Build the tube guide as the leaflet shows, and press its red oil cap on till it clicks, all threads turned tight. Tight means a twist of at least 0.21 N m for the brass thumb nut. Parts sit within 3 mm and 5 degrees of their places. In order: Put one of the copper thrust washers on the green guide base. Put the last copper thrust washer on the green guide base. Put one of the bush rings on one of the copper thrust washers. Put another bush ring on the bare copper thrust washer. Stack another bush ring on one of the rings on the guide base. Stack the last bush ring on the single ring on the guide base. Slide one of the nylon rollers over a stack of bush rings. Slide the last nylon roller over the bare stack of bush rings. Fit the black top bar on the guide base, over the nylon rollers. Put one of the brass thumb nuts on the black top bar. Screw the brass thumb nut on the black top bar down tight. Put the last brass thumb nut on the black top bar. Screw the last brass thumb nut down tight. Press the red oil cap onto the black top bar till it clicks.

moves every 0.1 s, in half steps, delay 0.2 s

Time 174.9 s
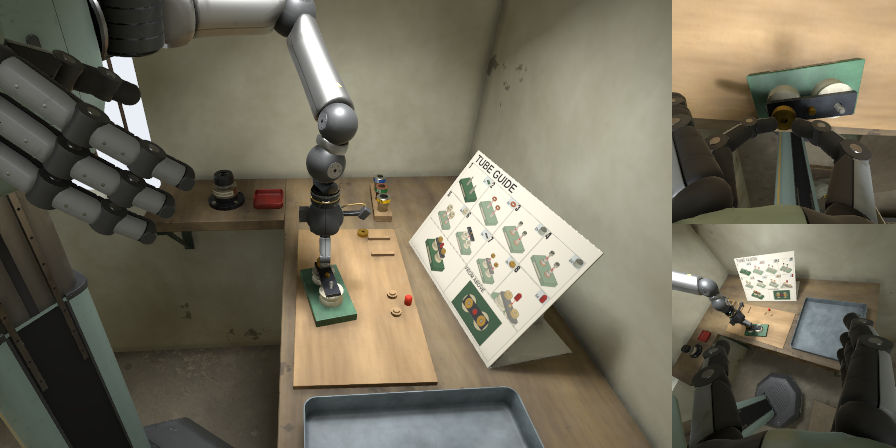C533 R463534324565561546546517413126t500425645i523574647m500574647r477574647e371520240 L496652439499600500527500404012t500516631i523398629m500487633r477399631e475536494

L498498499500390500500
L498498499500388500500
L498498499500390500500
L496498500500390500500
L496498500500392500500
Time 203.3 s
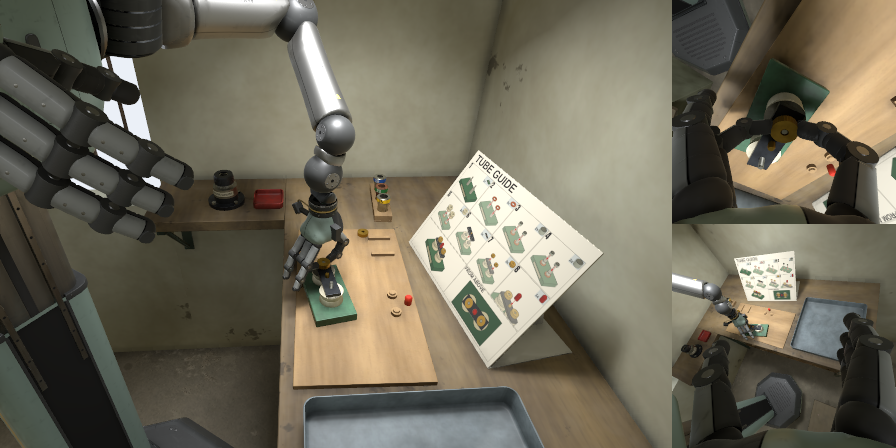C533 R463534324565561546546517413126t500425645i523574647m500574647r477574647e371520240 L495658439500600500583500555021t500521628i523420644m500482629r477415642e477538493

Lr500503501
Lr500505502
L499496497498504499500
L500496496498524499500r500505502
L499496497501544498500
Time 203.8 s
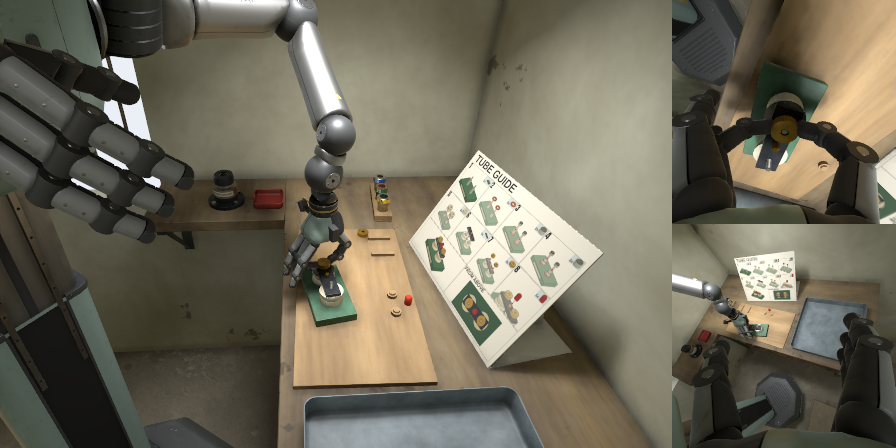C533 R463534324565561546546517413126t500425645i523574647m500574647r477574647e371520240 L495658439500600500587500550021t500521628i523422645m500482629r477419643e476538493

L499496497501554498500
L498496495500554500500
L498496495500534500500
hold
L498496495500504500500
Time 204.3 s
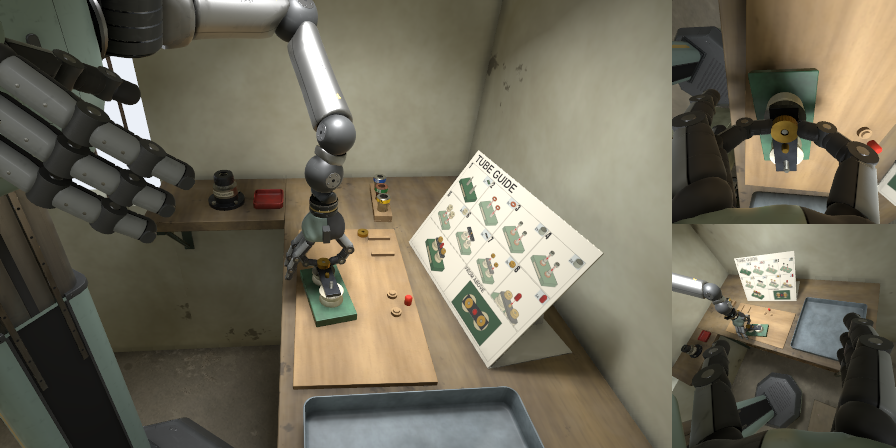C533 R463534324565561546546517413126t500425645i523574647m500574647r477574647e371520240 L496658439500600500599500512021t500521628i523422645m500482629r477422645e477538493

hold
hold
L498496495498518499500
L497496497499532497500
L495496496501538498500
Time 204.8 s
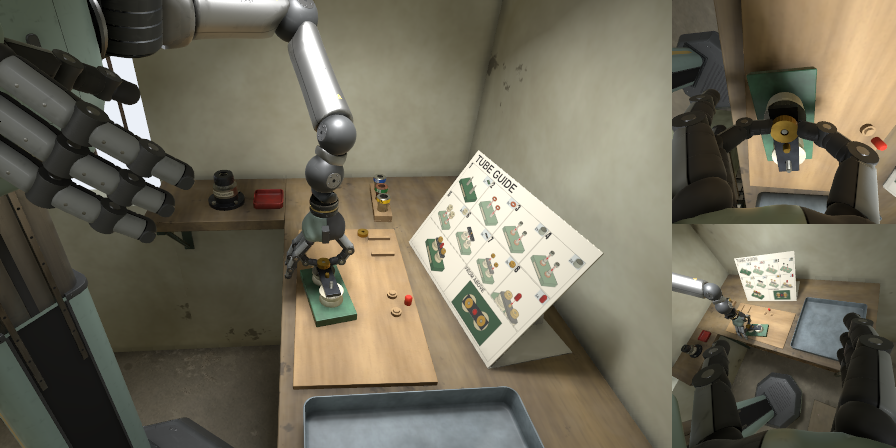C533 R463534324565561546546517413126t500425645i523574647m500574647r477574647e371520240 L496658439500600500600500507021t500522628i523422645m500482629r477422645e476538493

L497496497500536500500
L496496498500524500500
L496496498
hold
hold
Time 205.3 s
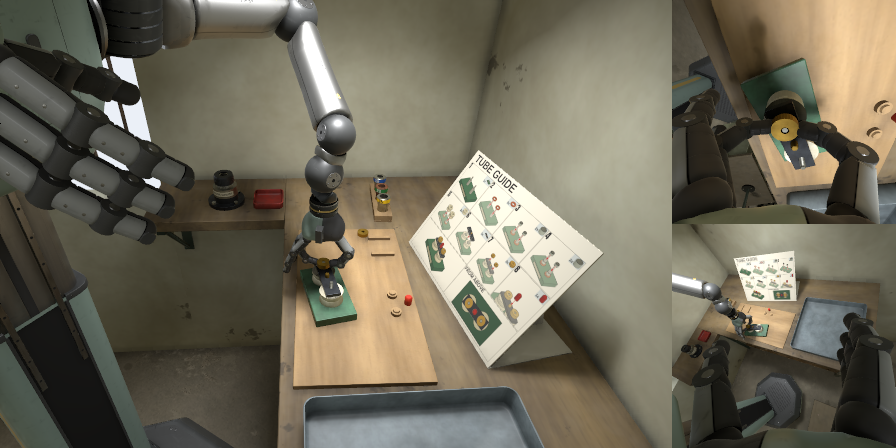C533 R463534324565561546546517413126t500425645i523574647m500574647r477574647e371520240 L496658439500600500599500484021t500522628i523422645m500482629r477422645e476538493

L496496498500500500500t500486492m500523486
L496496498500496500500t500495498m500509497
L496496498500494500500t500501500m500501500
L496496498501494498500m500501500
L498498499501496498500t500500499m500500499
L498498499500494500500t500500499m500500499
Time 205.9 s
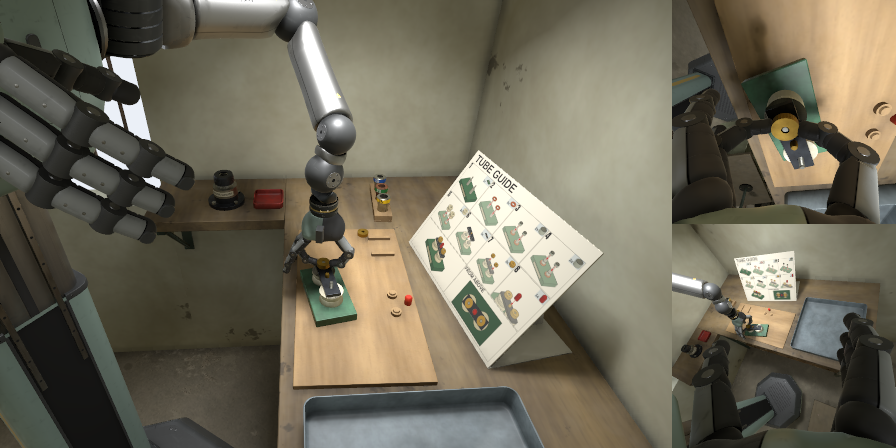C533 R463534324565561546546517413126t500425645i523574647m500574647r477574647e371520240 L495658439500600500599500488024t500523629i523422645m500481631r477422645e476538493

L498498499500494500500t500502499m500498499
L499494502500496500500t500506501i500492496m500493500r500492496
L503474512500506500500t500508501i500486493m500491500r500487493
L511456529500514500500t500505500i500482490r500482490
L526462558500498500500t500501500i500484490m500497500r500484490
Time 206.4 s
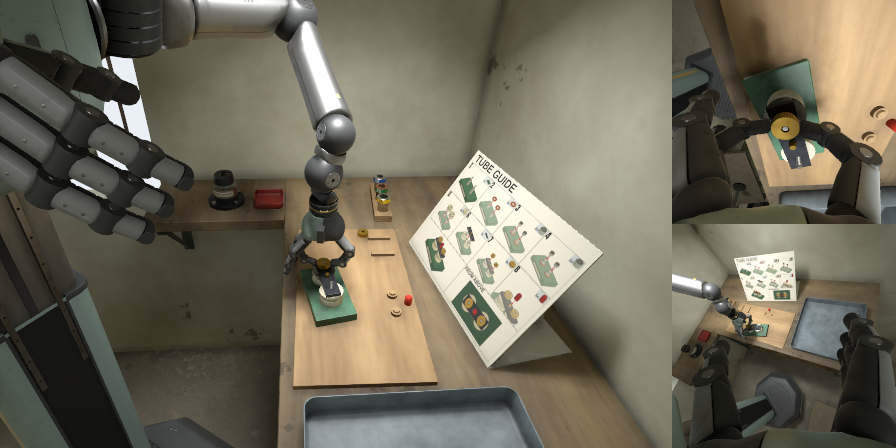C533 R463534324565561546546517413126t500425645i523574647m500574647r477574647e371520240 L496657439500600500600500491032t500527629i523419644m500477630r477419643e475537494

L541476584500474500500i500488491r500489492
L546490598500460500500r500494494
L547496599500454500500i500496496
L547500599502452501500i500497497r500496496
L547500599503450499500i500497497r500498498
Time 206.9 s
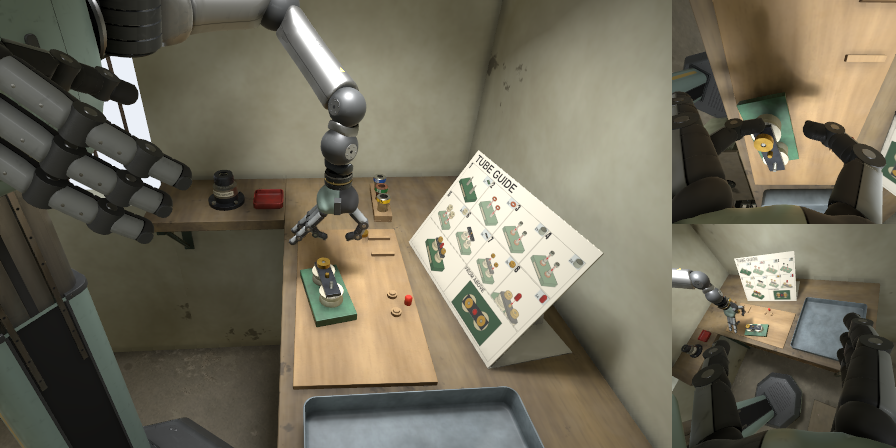C533 R463534324565561546546517413126t500425645i523574647m500574647r477574647e371520240 L505650459500600500600500508039t500529629i523400632m500472630r477401633e464533503

L546502596501450498500i500497498
L541510593500452500500
L537536578500454500500i500497497r500495495
L527562556500462500500
L513566530503474499500
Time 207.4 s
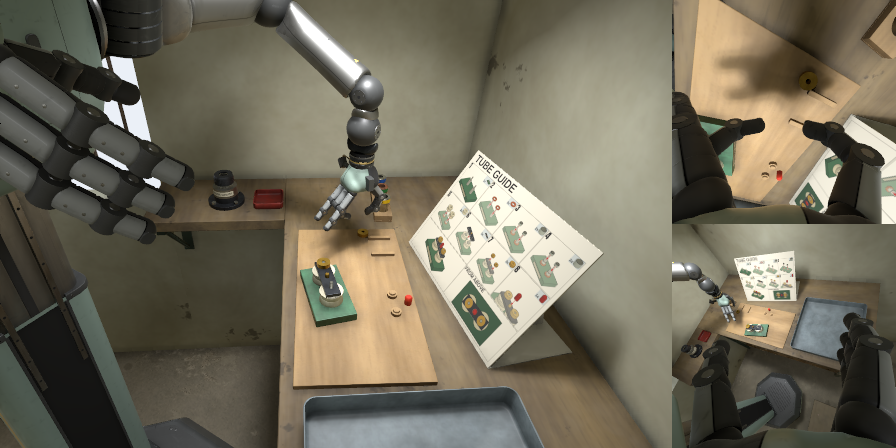C533 R463534324565561546546517413126t500425645i523574647m500574647r477574647e371520240 L518652485499600500585501552039t500529629i523399631m500472630r477403634e465534503

L502554510503484499500e536516475
L496530498501492498500
hold
hold
hold
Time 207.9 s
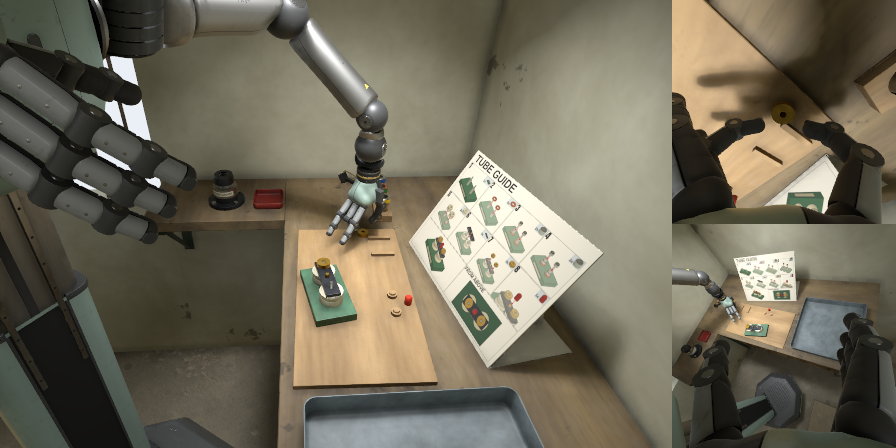C533 R464534324565561546546517413126t500425645i523574647m500574647r477574647e371520240 L521666491500600500574500567039t500529629i523397629m500472630r477403634e471537498

L497514501500500500500
L496532498500498500500
L496532498
L496520498
L496508498
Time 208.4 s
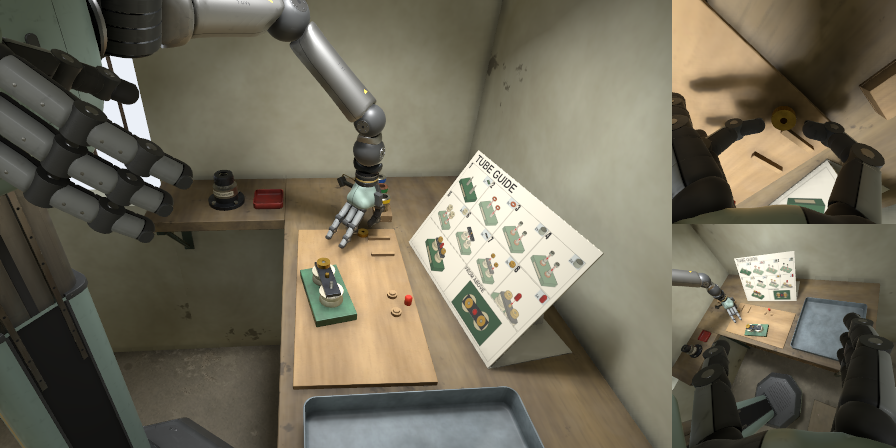C533 R463534324565561546546517413126t500425645i523574647m500574647r477574647e371520240 L521670491499600500574500568039t500529629i523397629m500472630r477402634e474539495

L496502498
hold
hold
Lt500498500m500501500
Lt500495500m500505500
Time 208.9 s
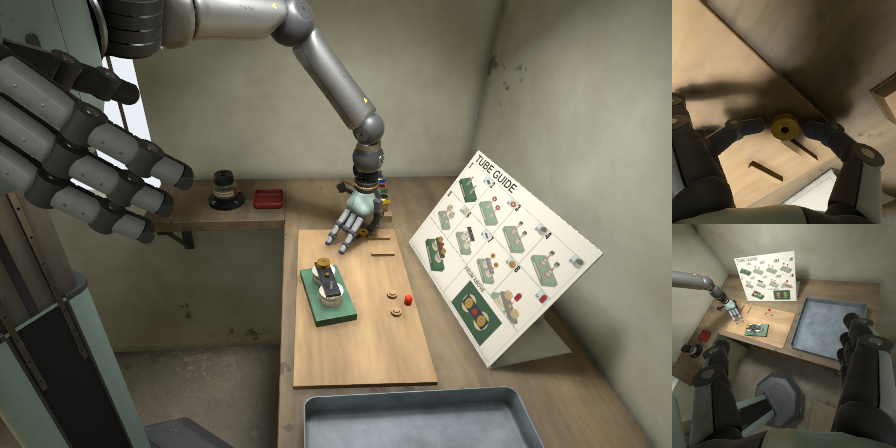C533 R463534324565561546546517413126t500425645i523574647m500574647r477574647e371520240 L520673491500600500574500568039t500529629i523397629m500472630r477402634e474540494

hold
Lt500496500m500505500
Lt500497500m500505500
Lm500505500
Lt500497500m500505500
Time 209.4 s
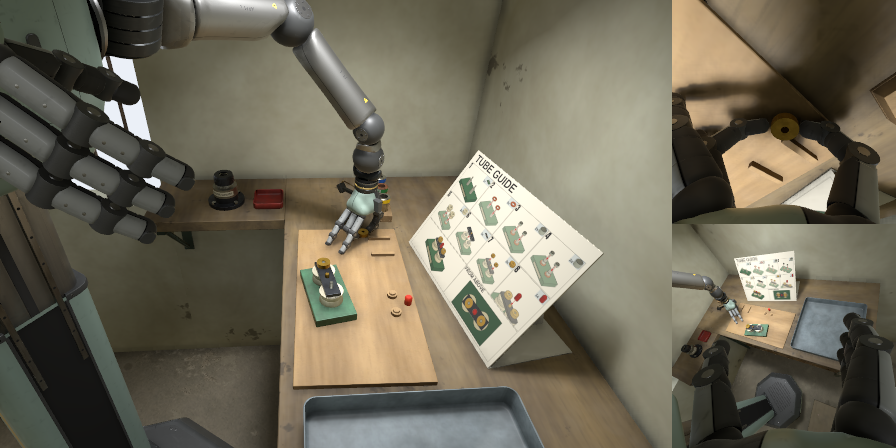C533 R463534324565561546546517413126t500425645i523574647m500574647r477574647e371520240 L521673491500600500574500568029t500525629i523397629m500478630r477402634e474540494

Lt500499500m500500501
Lt500500499i500501501m500502499
Lt500498498i500505504m500505497r500498498
L497496501t500497498i500506505m500508496r500502501
L498488499t500496498i500506505r500504503
L498474499t500495498i500506505m500508497r500505504
L496454498i500506505r500503502
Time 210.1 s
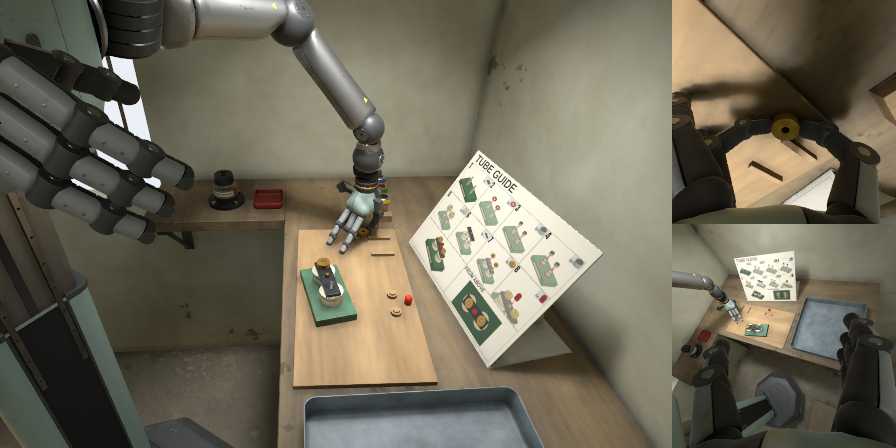C533 R463534324565561546546517413126t500425645i523574647m500574647r477574647e371520240 L521672491500600500574500568024t500524629i523402633m500482630r477407637e474540495

L496432498500498500500i500507505
L495412491500496500500t500495498i500507504r500501501
L492406479500494500500i500507504r500503502
L482424452500494500500i500507504r500504502
L476448423500494500500i500507504r500502501
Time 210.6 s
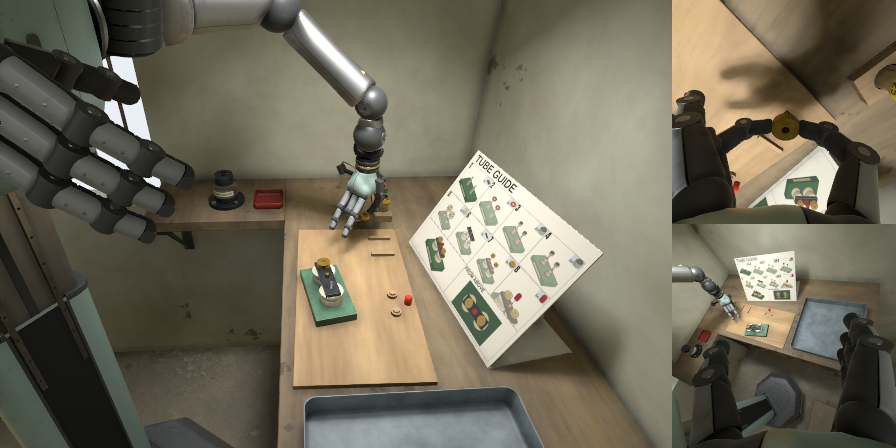C533 R463534324565561546546517413126t500425645i523574647m500574647r477574647e371520240 L520653489500600500572500570024t500523628i523412640m500482630r477411640e464533503

L472474406500492500500i500507504r500501501
L471490401499492502500r500503502
L467498399499492502500
L467500399500492500500i500502501r500500499
L465498398500492500500r500499499
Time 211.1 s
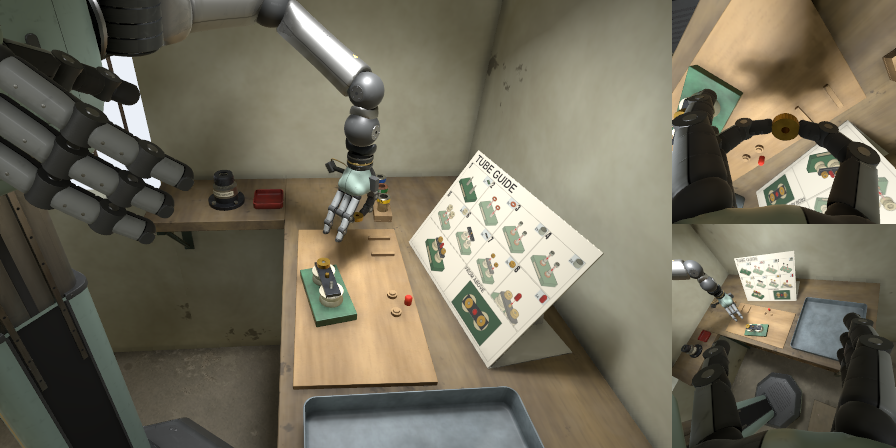C533 R463534324565561546546517413126t500425645i523574647m500574647r477574647e371520240 L513647465500600500567500574024t500523628i523420644m500482630r477415643e465533502

L466498401499492502500r500500499
L467498399497492501500r500504502
L468498397498494499500
L468502402500494500500i500501500r500505502e555514446
L469508409e557514438
